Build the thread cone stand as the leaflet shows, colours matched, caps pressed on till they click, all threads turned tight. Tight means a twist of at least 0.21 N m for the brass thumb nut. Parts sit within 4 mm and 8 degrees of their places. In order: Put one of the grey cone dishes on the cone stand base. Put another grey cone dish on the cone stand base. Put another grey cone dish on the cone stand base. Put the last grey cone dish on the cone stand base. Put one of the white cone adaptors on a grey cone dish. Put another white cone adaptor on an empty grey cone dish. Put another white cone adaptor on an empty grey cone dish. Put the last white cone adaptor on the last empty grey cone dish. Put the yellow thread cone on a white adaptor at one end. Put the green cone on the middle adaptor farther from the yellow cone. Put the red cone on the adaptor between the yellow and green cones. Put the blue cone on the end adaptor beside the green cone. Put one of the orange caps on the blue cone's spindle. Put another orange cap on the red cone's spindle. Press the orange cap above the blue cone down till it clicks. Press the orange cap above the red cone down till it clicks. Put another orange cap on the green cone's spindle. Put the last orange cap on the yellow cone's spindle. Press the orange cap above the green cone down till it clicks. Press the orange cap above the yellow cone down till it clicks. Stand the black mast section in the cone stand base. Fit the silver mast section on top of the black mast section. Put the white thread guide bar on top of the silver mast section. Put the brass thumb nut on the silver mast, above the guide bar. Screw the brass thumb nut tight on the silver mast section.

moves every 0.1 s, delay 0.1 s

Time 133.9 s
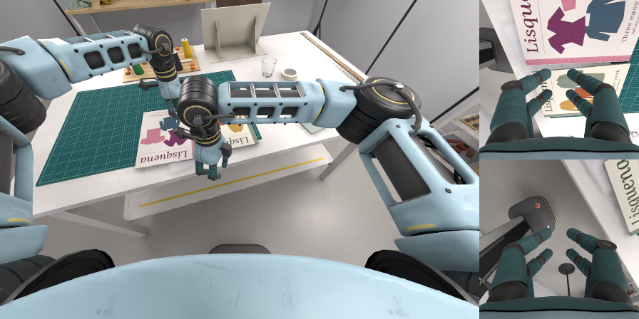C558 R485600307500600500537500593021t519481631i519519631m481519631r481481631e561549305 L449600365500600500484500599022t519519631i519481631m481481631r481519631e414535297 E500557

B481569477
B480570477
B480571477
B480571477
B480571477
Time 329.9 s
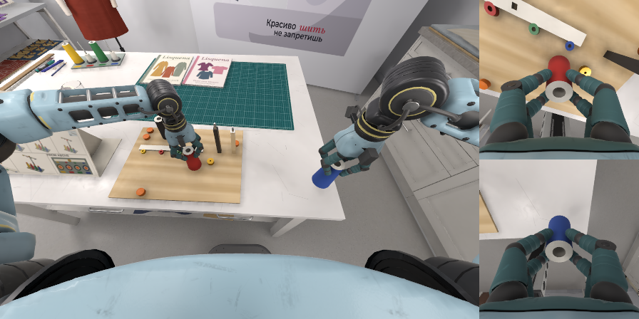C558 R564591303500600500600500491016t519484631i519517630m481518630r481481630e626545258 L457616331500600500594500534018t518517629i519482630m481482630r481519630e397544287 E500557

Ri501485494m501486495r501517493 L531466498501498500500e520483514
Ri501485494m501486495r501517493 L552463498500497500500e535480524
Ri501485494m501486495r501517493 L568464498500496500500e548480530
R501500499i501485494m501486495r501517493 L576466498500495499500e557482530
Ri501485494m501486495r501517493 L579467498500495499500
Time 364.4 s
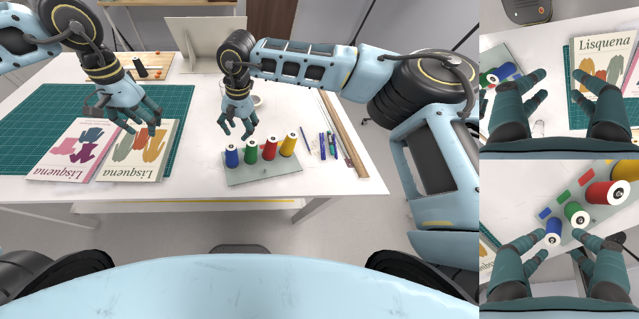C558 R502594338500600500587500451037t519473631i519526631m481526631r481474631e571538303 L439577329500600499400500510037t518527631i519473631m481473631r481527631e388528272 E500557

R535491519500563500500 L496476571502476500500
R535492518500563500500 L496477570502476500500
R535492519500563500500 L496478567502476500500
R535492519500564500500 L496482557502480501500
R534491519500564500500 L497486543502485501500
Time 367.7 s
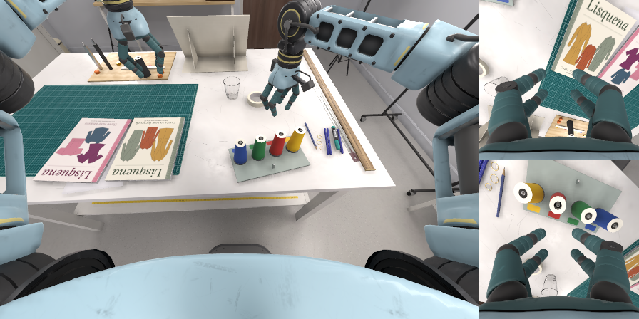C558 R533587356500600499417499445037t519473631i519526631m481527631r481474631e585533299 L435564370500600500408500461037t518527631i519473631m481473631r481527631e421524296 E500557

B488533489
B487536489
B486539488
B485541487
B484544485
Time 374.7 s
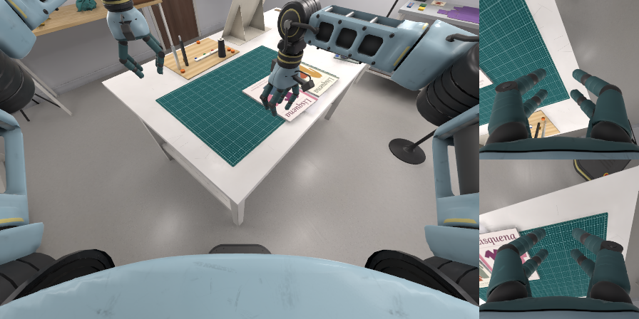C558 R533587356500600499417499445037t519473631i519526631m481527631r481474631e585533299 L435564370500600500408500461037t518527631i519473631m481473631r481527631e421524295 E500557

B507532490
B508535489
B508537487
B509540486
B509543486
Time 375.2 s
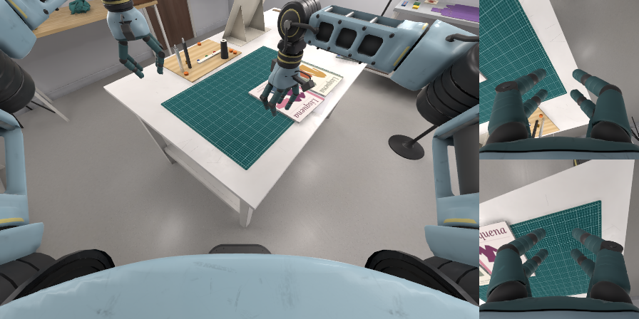C558 R533587356500600499417499445037t519473631i519526631m481527631r481474631e586533299 L435564370500600500408500461037t518527631i519473631m481473631r481527631e422524295 E500557

B510545486
B510547484
B511550483
B511552483
B512554482
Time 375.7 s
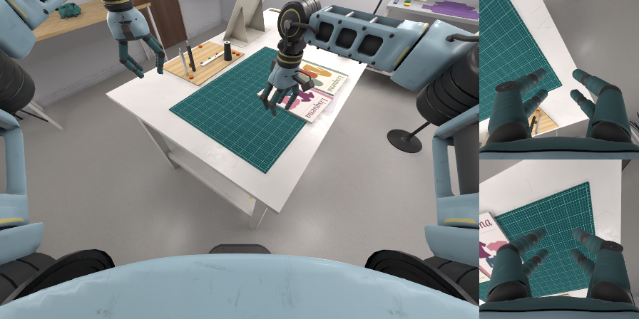C558 R533587356500600499417499445037t519473631i519526631m481527631r481474631e586533299 L435564370500600500408500461037t518527631i519473631m481473631r481527631e422524295 E500557

B513556481
B513559481
B513561480
B514562479
B515563479
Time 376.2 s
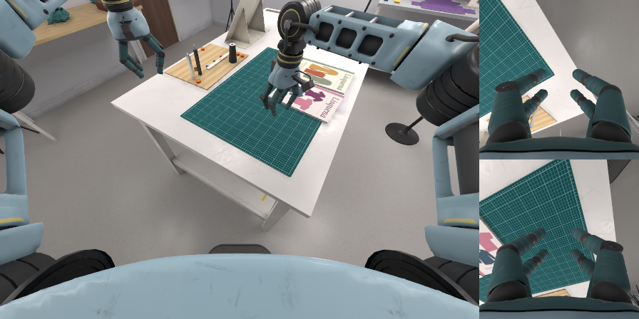C558 R533587356500600499417499445037t519473631i519526631m481527631r481474631e587533299 L435564370500600500408500461037t518527631i519473631m481473631r481527631e423524295 E500557

B515565479
B515566478
B515567478
B515568477
B515570477
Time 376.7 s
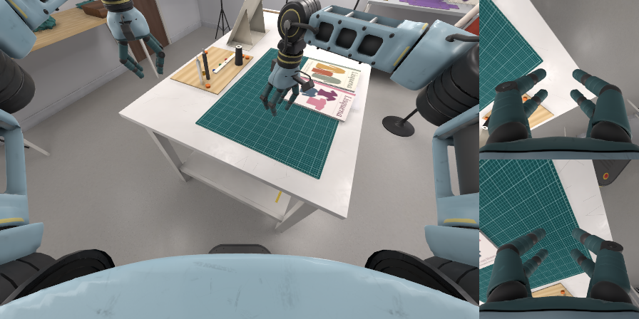C558 R533587356500600499417499445037t519473631i519526631m481527631r481474631e587533299 L435564370500600500408500461037t518527631i519473631m481473631r481527631e423524295 E500557

B516571477
B516571477
B516572476
B516572476
B517572476
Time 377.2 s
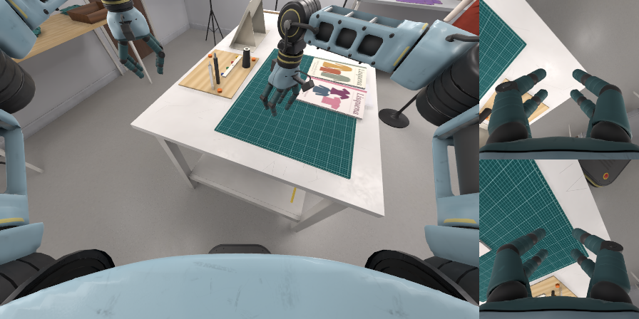C558 R533587356500600499417499445037t519473631i519526631m481527631r481474631e587533299 L435564370500600500408500461037t518527631i519473631m481473631r481527631e424524294 E500557

B517572476
B517573476
B516573476
B516573476
B516572476
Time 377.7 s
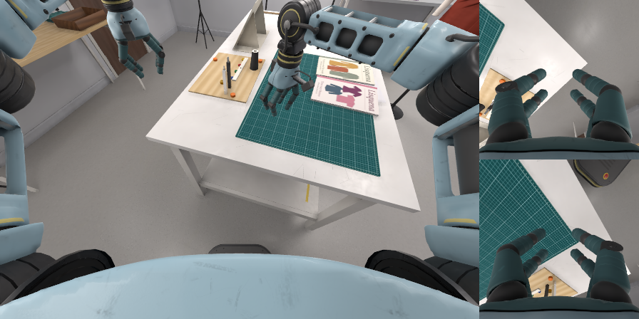C558 R533587356500600499417499445037t519473631i519526631m481527631r481474631e587533299 L435564370500600500408500461037t518527631i519473631m481473631r481527631e424524294 E500557

B517571476
B516571476
B516570477
B516569477
B516568477
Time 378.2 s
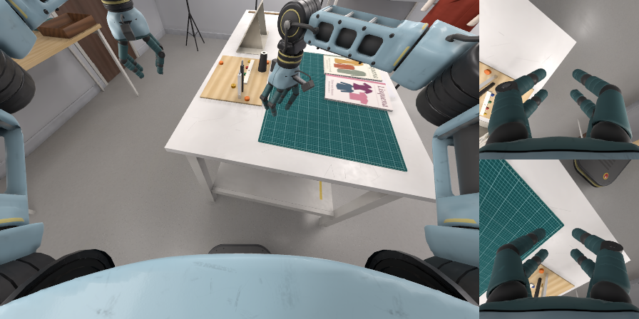C558 R533587356500600499417499445037t519473631i519526631m481527631r481474631e587533299 L435564370500600500408500461037t518527631i519473631m481473631r481527631e423524294 E500557

B515567478
B514566478
B514565479
B514563479
B514561480
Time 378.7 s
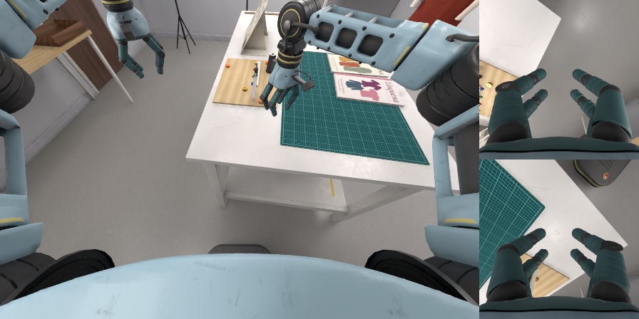C558 R533587356500600500417499445037t519473631i519526631m481527631r481474631e587533299 L435564370500600500408500461037t518527631i519473631m481473631r481527631e423524295 E500557

B513559480
B513558481
B513556482
B512554482
B511551483
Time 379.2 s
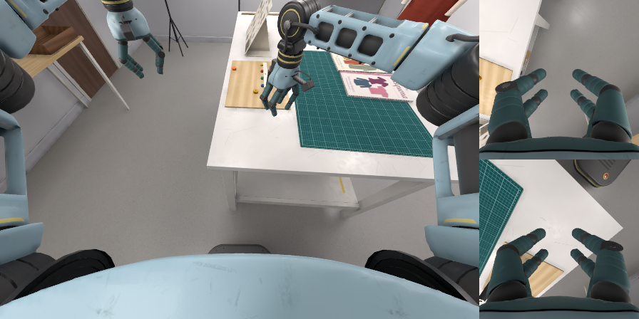C558 R533587356500600499417500445037t519473631i519526631m481527631r481474631e587533299 L435564370500600500408500461037t518527631i519473631m481473631r481527631e423524295 E500557

B511549484
B510547484
B510544485
B509542486
B508539487
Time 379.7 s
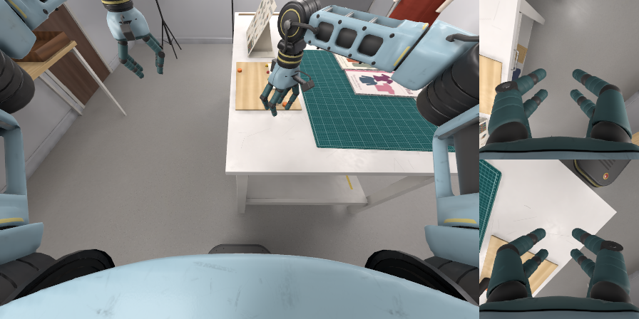C558 R533587356500600499417500445037t519473631i519526631m481527631r481474631e586533299 L435564370500600500408500461037t518527631i519473631m481473631r481527631e422524295 E500557

B508536488
B507534489
B507531490
B506528491
B505525492
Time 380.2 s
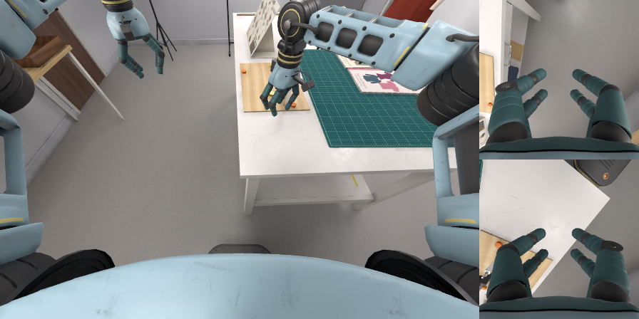C558 R533587356500600499417500445037t519473631i519526631m481527631r481474631e586533299 L435564370500600500408500461037t518527631i519473631m481473631r481527631e422524295 E500557

B504522492
B504519493
B504516495
B503513496
B502510497
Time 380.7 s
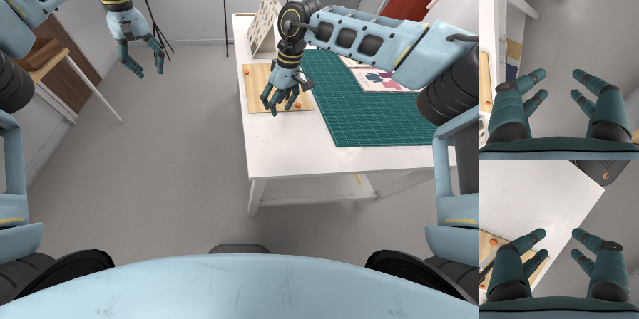C558 R533587356500600500417500445037t519473631i519526631m481527631r481474631e585533299 L435564370500600500408500461037t518527631i519473631m481473631r481527631e421524296 E500557

B501507498
hold
B501502498
B503504496
B505508492
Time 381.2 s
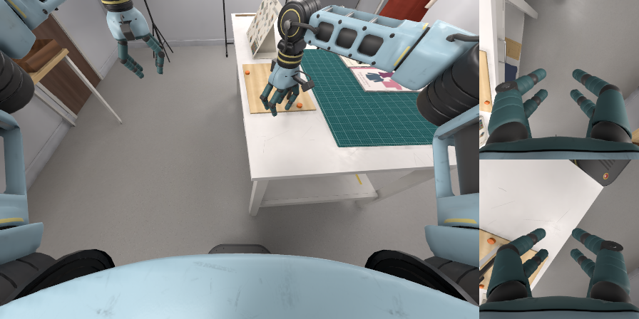C558 R533587356500600500417500445037t519473631i519526631m481527631r481474631e584533299 L435564370500600501408500461037t518527631i519473631m481473631r481527631e420524296 E500557

B508512489
B510516484
B513520480
B516523476
B519527473
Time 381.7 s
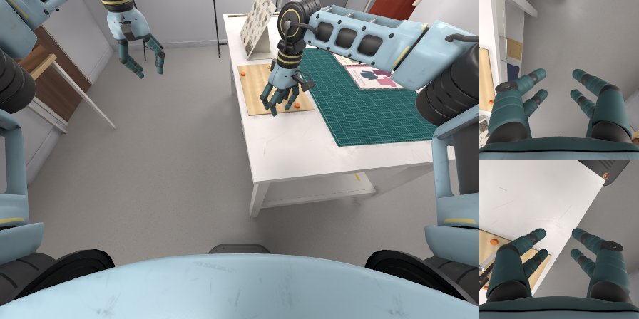C558 R533587357500600499417499445037t519473631i519526631m481527631r481474631e584533299 L435564370500600500408500461037t518527631i519473631m481473631r481527631e421525295 E500557

B521531469
B523535466
B526538462
B528540459
B531543456
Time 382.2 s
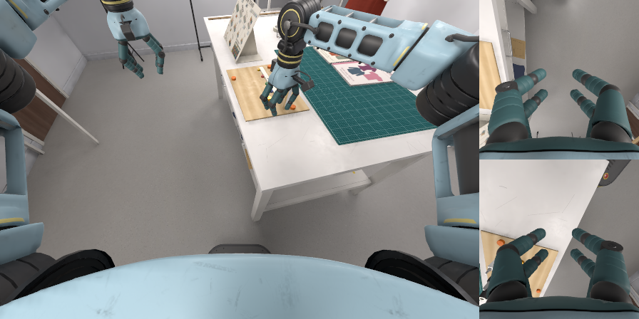C558 R533587357500600500417499445037t519473631i519526631m481527631r481474631e585533299 L435564370500600500408500461037t518527631i519473631m481473631r481527631e421525294 E500557

B533546453
B535549450
B536552448
B538554446
B539555443
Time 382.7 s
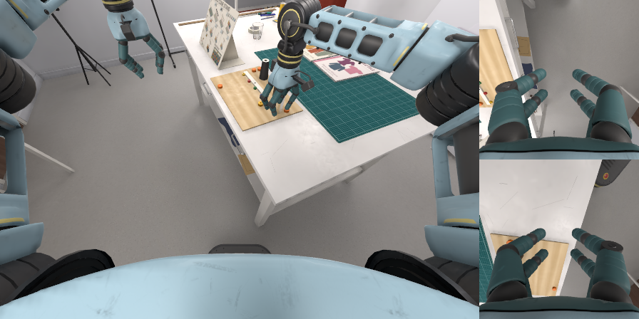C558 R533587357500600499417499445037t519473631i519526631m481527631r481474631e585533299 L435564370500600500408500461037t518527631i519473631m481473631r481527631e422525293 E500557

B541556441
B542558440
B543560439
B544561438
B545562437
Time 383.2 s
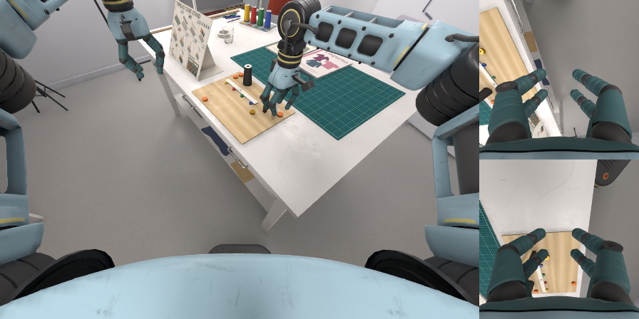C558 R533587357500600499417499445037t519473631i519526631m481527631r481474631e584533299 L435564370500600500408500461037t518527631i519473631m481473631r481527631e420525296 E500557

B545562437
B545562437
B545562436
B545562436
B544561437
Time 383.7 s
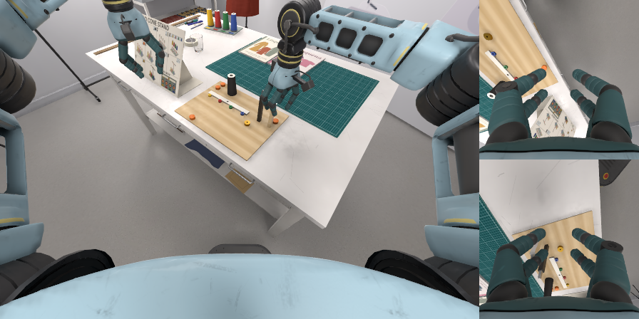C558 R533587357500600499417499445037t519473631i519526631m481527631r481474631e586533299 L435564370500600500408500461037t518527631i519473631m481473631r481527631e422525292 E500557

B544560438
B543559439
B542558440
B541557442
B539556444
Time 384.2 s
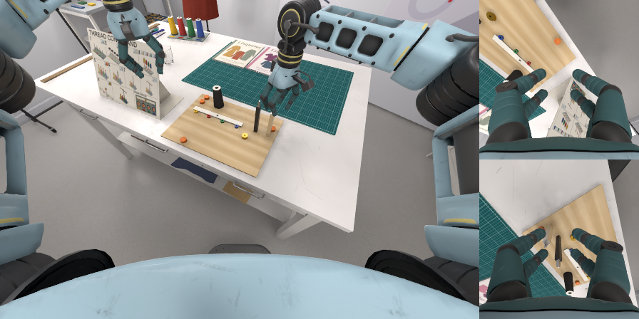C558 R533587356500600499417499445037t519473631i519526631m481527631r481474631e586533299 L435564370500600500408500461037t518527631i519473631m481473631r481527631e422524292 E500557

B538553446
B536551448
B535549450
B532546453
B530543456
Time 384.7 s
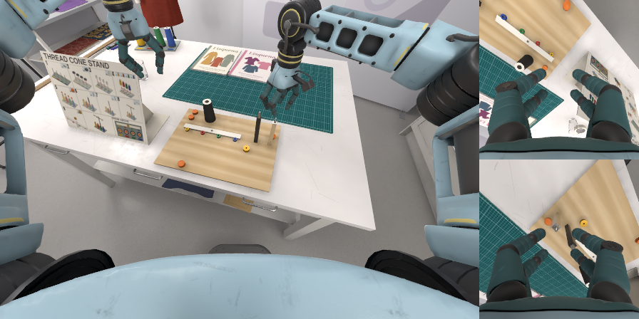C558 R533587356500600499417500445037t519473631i519526631m481527631r481474631e585533299 L435564370500600500408500461037t518527631i519473631m481473631r481527631e421524296 E500557

B528540459
B526538462
B524534466
B521531469
B518527473
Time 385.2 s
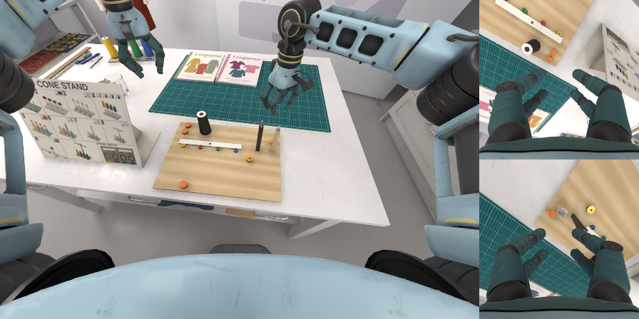C558 R533587356500600499417500445037t519473631i519526631m481527631r481474631e585533298 L435564370500600500408500461037t518527631i519473631m481473631r481527631e421524296 E500557

B515524477
B513519481
B511515484
B508512488
B505508492
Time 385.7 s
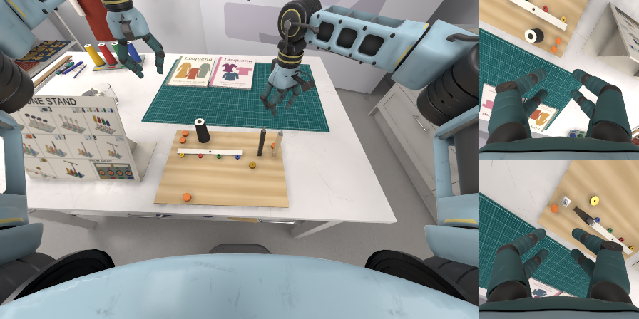C558 R533587356500600499417500445037t519473631i519526631m481527631r481474631e585533298 L435564370500600500408500461037t518527631i519473631m481473631r481527631e421524295 E500557

hold
hold
hold
hold
hold
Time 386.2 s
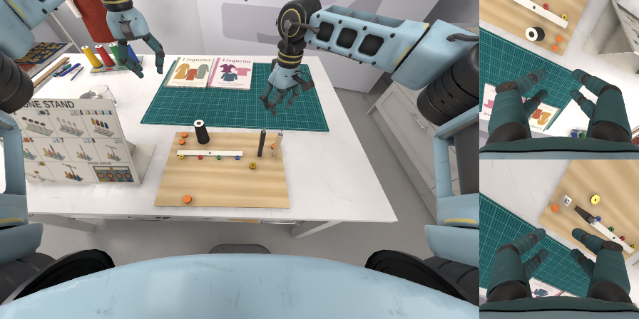C558 R533587356500600500417499445037t519473631i519526631m481527631r481474631e584533299 L435564370500600501408500461037t518527631i519473631m481473631r481527631e420524296 E500557

hold
hold
hold
hold
R503512499 L502512498500501500500
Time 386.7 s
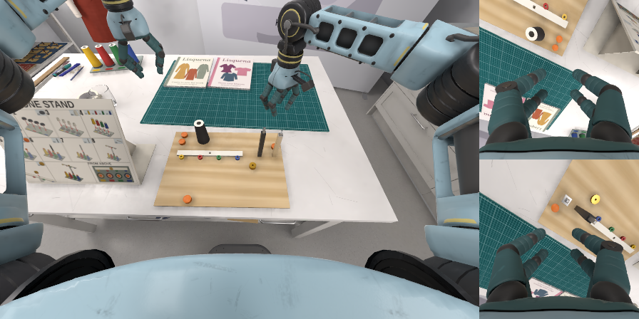C558 R533587356500600499417499445037t519473631i519526631m481527631r481474631e584533299 L435564370500600500408500461037t518527631i519473631m481473631r481527631e420524296 E500557

R506527499500501500500 L502526500500502500500
R509547499500502500500 L503545501500504500500
R510561500501503500500 L504558502500505500500
R508569499 L506567502500506500500
R506570499 L506571502500506500500
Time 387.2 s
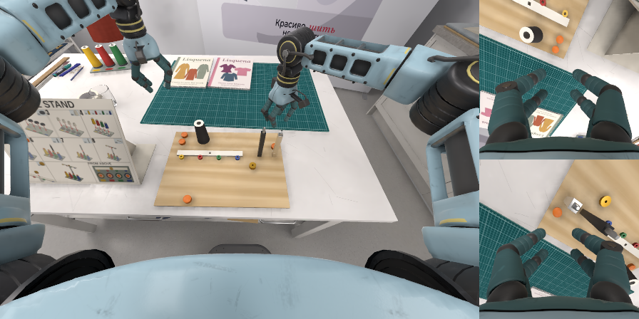C558 R536603357500600500415500447037t519473631i519526631m481527631r481474631e586538299 L436579371499600500406500466037t518527631i519473631m481473631r481527631e417529296 E500557

R504559498 L506572501500506500500
R502545499 L505572501500506500500
R500527498 L505570501501506499500
L505567502501506499500
L504556501501505500500
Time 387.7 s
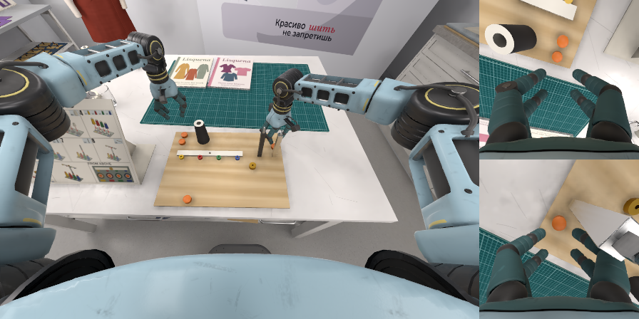C558 R537624356500600500415500447037t519473631i519526631m481527631r481474631e586549300 L439610372500600500403500474037t518527631i519473631m481473631r481527631e416542299 E500557

L503542500501504500500
R501499499 L502525499
L501511499
hold
hold
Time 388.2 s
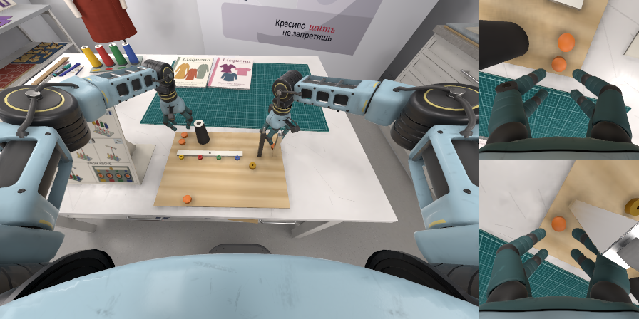C558 R537624356500600500415500447037t519473631i519526631m481527631r481474631e586549300 L440624373500600500402500479037t518527631i519473631m481473631r481527631e419550301 E500557

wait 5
R500507499 L501506498499500500500
R500514499 L501513498
R500521499 L501521498
R500523499 L501522499
R500520499 L500520498
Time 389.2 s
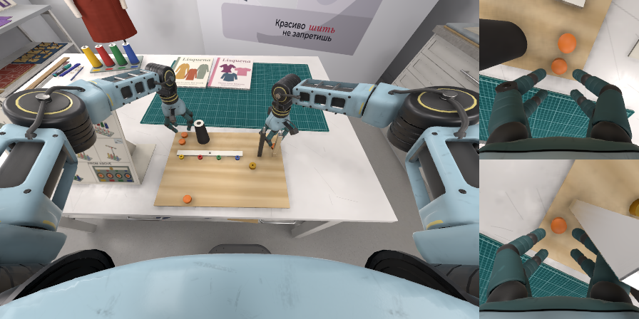C558 R537628357500600500415500447037t519473631i519526631m481527631r481474631e585551301 L440628373500600499402500478037t518527631i519473631m481473631r481527631e421553301 E500557

R500515498 L500514498
R500508498 L500508497
L500503498
hold
Rt500506500i500494500m500495500r500505500 Lt500495500i500506500m500505500r500494500
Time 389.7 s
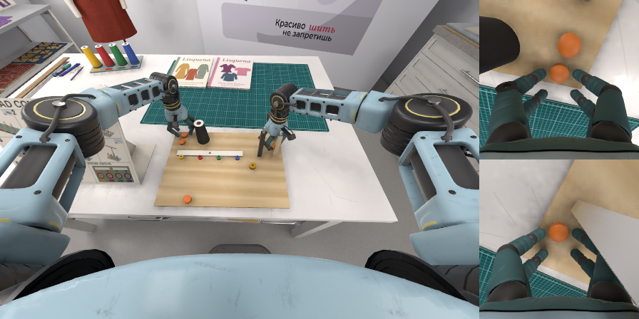C558 R537634356500600500415500447037t519473631i519526631m481527631r481474631e584554301 L440634373500600499402500478037t518527631i519473631m481473631r481527631e422556302 E500557

Rt500512500i500488500m500489500r500511500 Lt500489500i500512500m500511500r500488500
Rt500512500 Lt500489500m500511500r500488500
Rt500502500i500497500m500498500r500502500 Lt500498500i500504499m500503500r500496499
Rt500503498i500493497m500497498r500504498 Lt500498499i500508497m500504498r500495498
Rt500506497i500487495m500493497r500507497 Lt500494497i500513494m500508496r500492496
